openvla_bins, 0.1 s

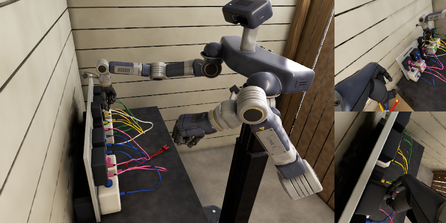R -342 -16 1312, 3 100 -8, 3 8 100, 6, tips 10 37 124, 23 57 126, 7 58 126, -10 43 56, -22 42 50. L 50 89 695, -20 72 67, 95 31 -5, 12, tips 15 -28 124, 16 -66 125, 6 -44 75, -10 -40 66, -21 -39 59. Base. Camera 1014, 2 -86 -51

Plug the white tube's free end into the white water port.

128 128 128 128 128 128 0 128 128 128 128 128 128 128 128 128 128 128 128 128 128 128 128 128 128 128 128 128 33 128 128 128 128 128 128 128 128 128 128 128 128 128 128 128 128 128 128
